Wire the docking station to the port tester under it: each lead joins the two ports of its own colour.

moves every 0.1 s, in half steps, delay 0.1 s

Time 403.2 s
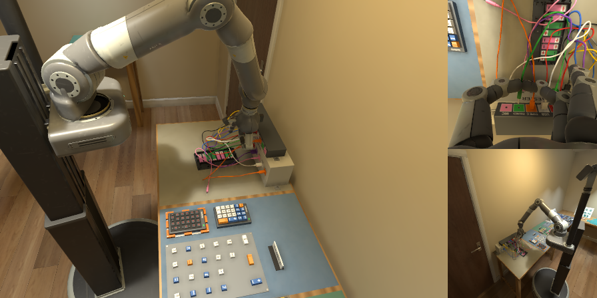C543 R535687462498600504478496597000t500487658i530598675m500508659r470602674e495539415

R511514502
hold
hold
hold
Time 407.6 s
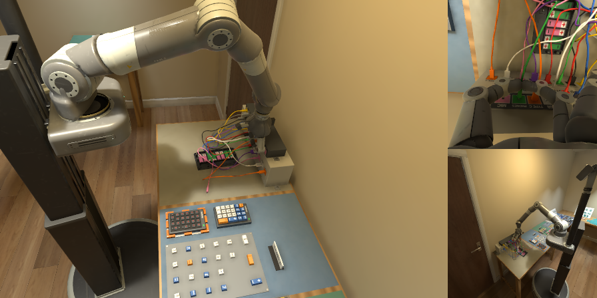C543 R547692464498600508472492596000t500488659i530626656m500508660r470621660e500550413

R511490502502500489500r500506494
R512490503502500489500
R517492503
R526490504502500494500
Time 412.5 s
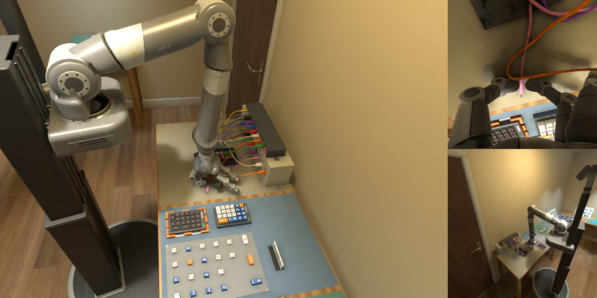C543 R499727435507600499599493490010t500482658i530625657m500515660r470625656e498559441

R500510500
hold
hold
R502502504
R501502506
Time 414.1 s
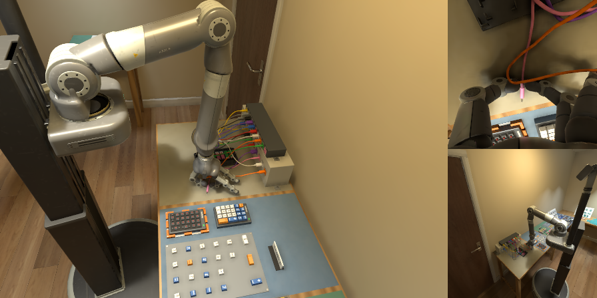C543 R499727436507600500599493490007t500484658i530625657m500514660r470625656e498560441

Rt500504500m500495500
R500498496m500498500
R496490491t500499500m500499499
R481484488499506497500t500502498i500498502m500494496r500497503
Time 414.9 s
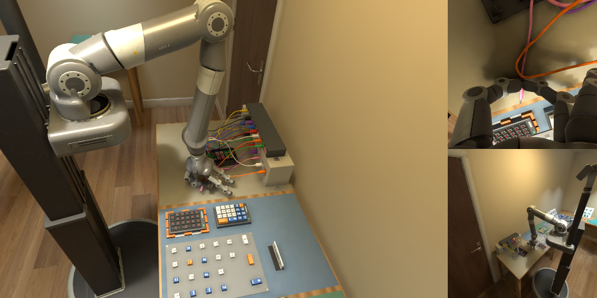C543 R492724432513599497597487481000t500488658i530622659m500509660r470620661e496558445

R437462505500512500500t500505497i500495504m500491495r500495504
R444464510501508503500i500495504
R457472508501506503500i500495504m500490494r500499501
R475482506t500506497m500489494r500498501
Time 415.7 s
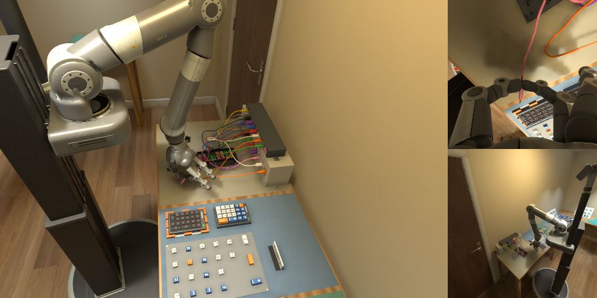C543 R475714434514599496594485470000t500488658i530613666m500508660r470615665e491551450

hold
Rt500509494i500499501m500485490r500501499
Rt500510494i500499501m500484490r500498501
hold
R502488501500498500500t500511494i500498501m500483489r500496503
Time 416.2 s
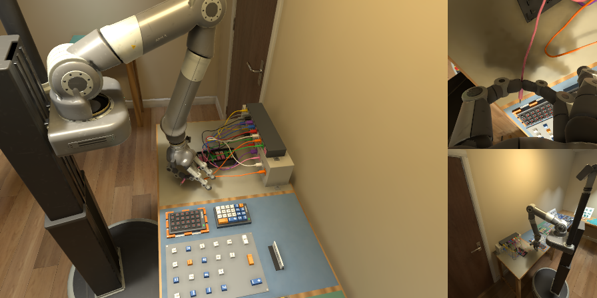C543 R475714434513599495594486470000t500488658i530611668m500508660r470614665e491551451

R505468503502490501500t500511493i500498501m500482488r500495503
R513448506502472501500
R526434512500446500500t500512492i500498501m500480487
R534426517499428502500t500513492m500479486r500498501
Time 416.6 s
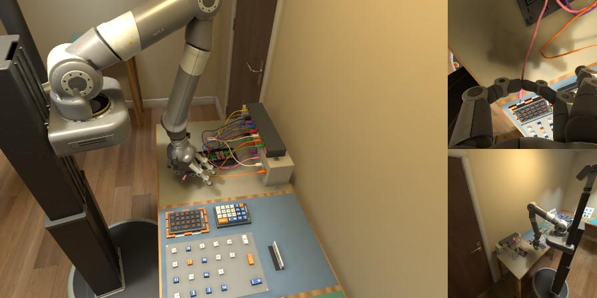C543 R477707435513599498597486480000t500488658i530608669m500508660r470609669e488543449

R538422519500422504500
R543424518500420504500t500514491i500498501m500478485r500497502
R550430515501420503500
R560450514499424502500t500515490i500498502m500477483r500497502
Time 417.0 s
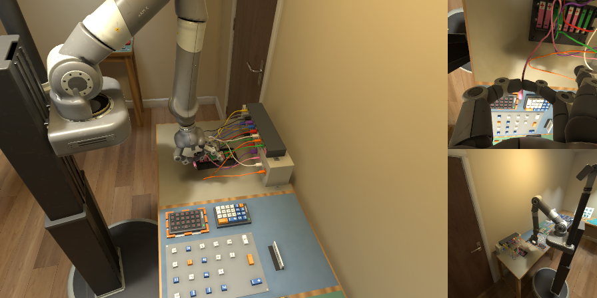C543 R485690439511599505592488538000t500488658i530606670m500508661r470607670e477523441

R572478510499432502500
R578496507499436502500i500497502m500475482r500498501
R581500506499436502500t500516489r500498501
R578498507499436502500m500474481r500498501e535530406
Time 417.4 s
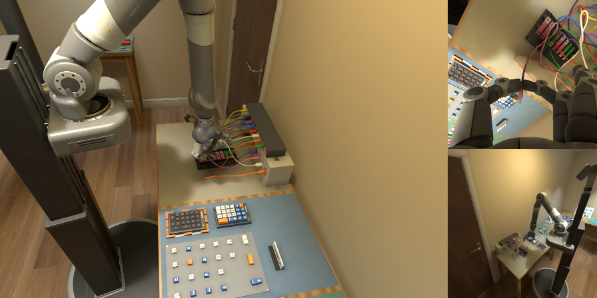C543 R500683442506599508558490581000t500488658i530604672m500508661r470604672e478518423

R581496506499436502500t500517488i500498501r500498501e534538413
R585496508500432500500m500473480e535546418
R589498513498432499500e536552435
R585504523498442499500t500518487i500498501m500472478r500498501e536556466
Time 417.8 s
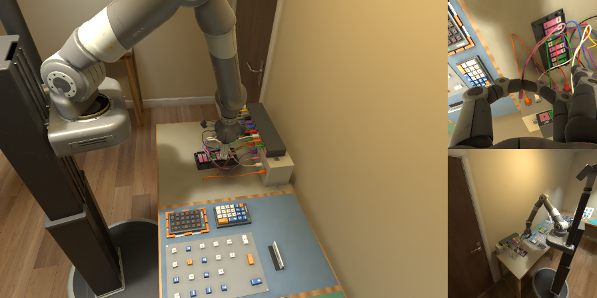C543 R518683444500600508511492599000t500488658i530602673m500508661r470602673e487526404

R576510534499458497500
R560518540501480498500t500519487i500497501m500471477r500497501
R544524535
R530528519t500520486i500498501m500469476r500498501
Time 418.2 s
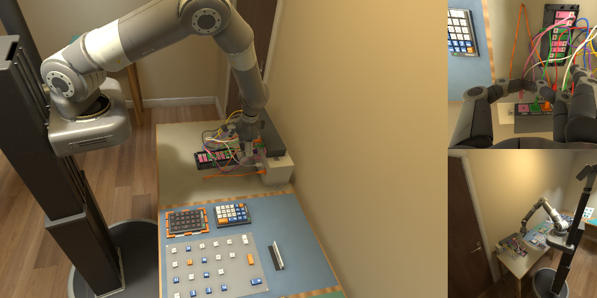C543 R534685451498600508479492597000t500488658i530599674m500508661r470599674e494538400

R517522506
R508510503t500521485i500498501m500468474r500498501
hold
Rt500521484i500498501m500467473r500497501
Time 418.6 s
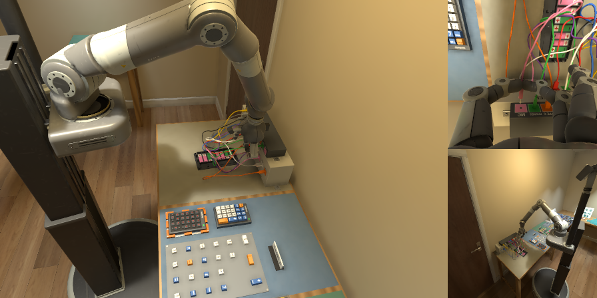C543 R539689453498600508479492597000t500488659i530597675m500508661r470598675e498544402

R501500498498500499500
hold
hold
Ri500513493r500511495
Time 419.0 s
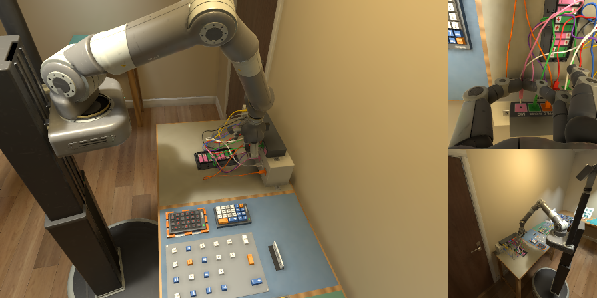C543 R539689453499600507479493597000t500489659i530596676m500508661r470596675e497544403

Ri500519489r500519489
Ri500519488r500519488
R499500502i500518487r500518487
Ri500514489r500512491
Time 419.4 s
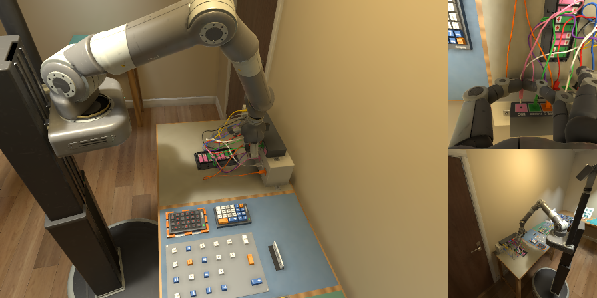C543 R539689453499600507479493597000t500489659i530612666m500508661r470611667e497544403

Rr500508494
Rr500506495
hold
hold
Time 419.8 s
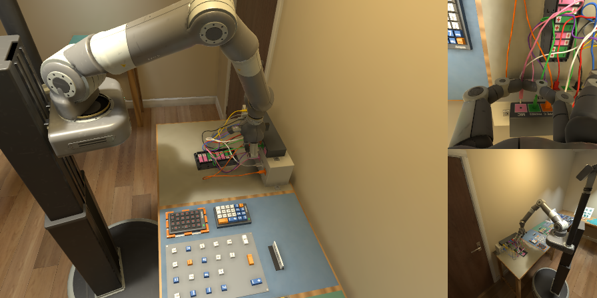C543 R539689453499600507479493598000t500489659i530626656m500508661r470624657e497544403

R509500501500498504500
R518502505501496510500
R525504506500496512500
R522504507500498512500
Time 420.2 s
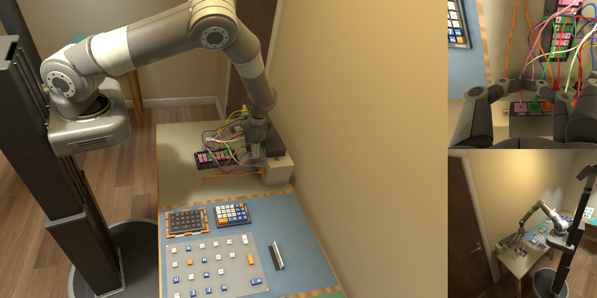C543 R541690454495600507478492597000t500489659i530626656m500508661r470626655e499546402

R517502506499498509500
R516504505498498506500
R512506503
R509506501
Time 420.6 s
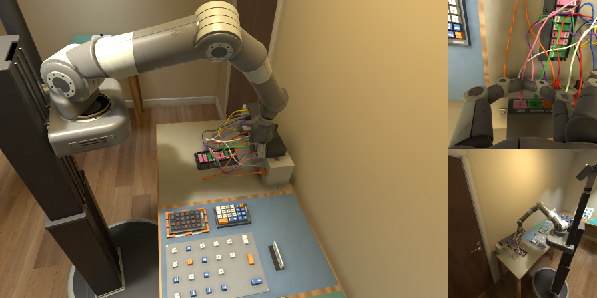C543 R545691455488599506477491597000t500489659i530626656m500508661r470626655e501553403

R507506500
R506504502
R504502500
hold
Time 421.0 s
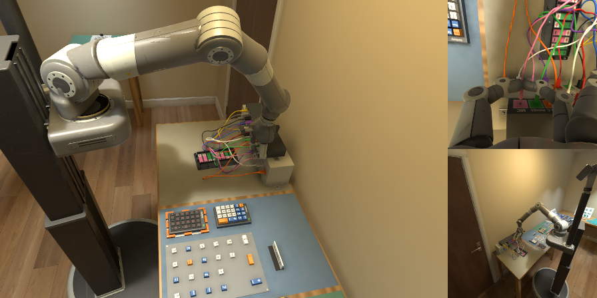C543 R546692455487599506477491597000t500489659i530626656m500508661r470626655e502555404

hold
hold
hold
hold
R506500502
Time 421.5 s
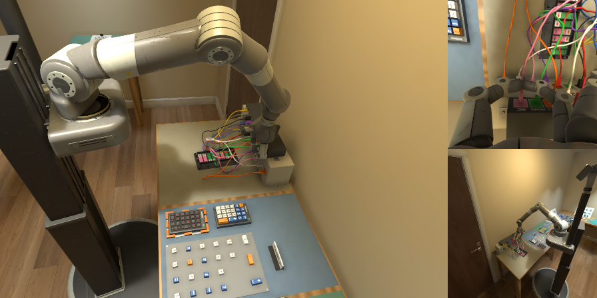C543 R547692455488599506477491597000t500489659i530626656m500508661r470626655e502555404

R511498502
R510498504501500498500
R510498504502500494500
R506498502500498493500
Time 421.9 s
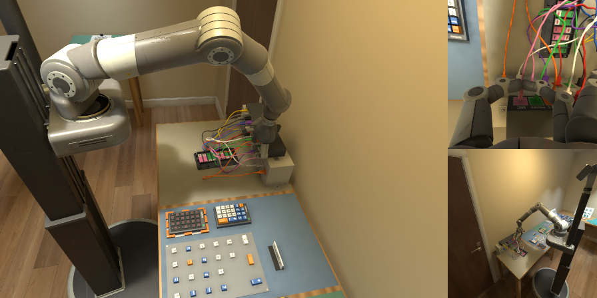C543 R548692456489599506477491597000t500489659i530626656m500508661r470626655e502555404

R506496502501498491500
R507496504503498492500
R508494503501498491500
R508494503502498489500
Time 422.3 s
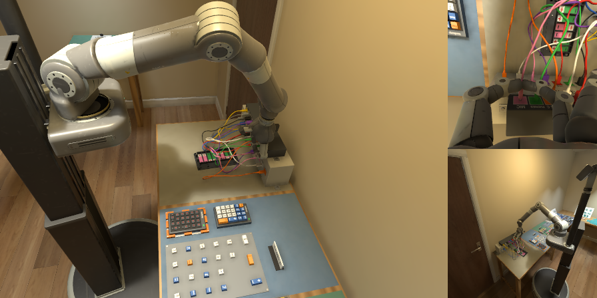C543 R548692456495600507475492597000t500488659i530626656m500508661r470626655e501552404

R510494504502498489500
R510492504502498489500
R510492504502496489500
R510492504503496488500
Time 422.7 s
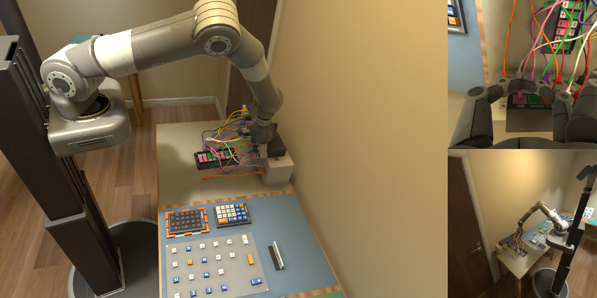C543 R548692456500600508474492596000t500488659i530626656m500508661r470626655e500550404

R511490505503498488500
R518488505
R527488505
R533490507
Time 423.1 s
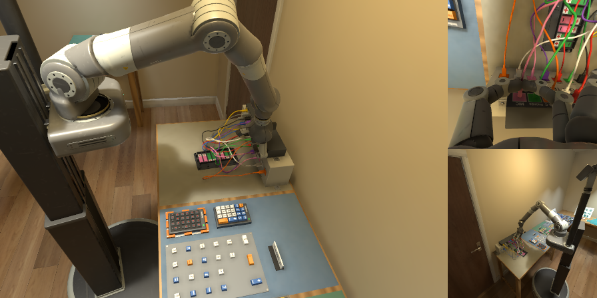C543 R549691456504600509472493596000t500488659i530626656m500508661r470626655e500548404

R535490508
R535488508
hold
hold
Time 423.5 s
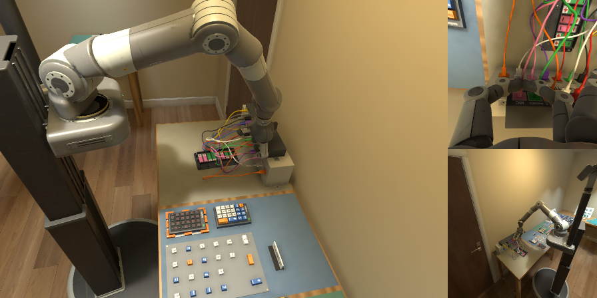C543 R550691456503600509473493596000t500488659i530626656m500508661r470626655e500549405

R526492504500498496500t500495498i500499501m500506498r500499502
R515494502t500484498m500519498
R504496500501500498500t500479498m500524497
R492494497501500503500t500482500m500517500
R479478496t500494500m500504501
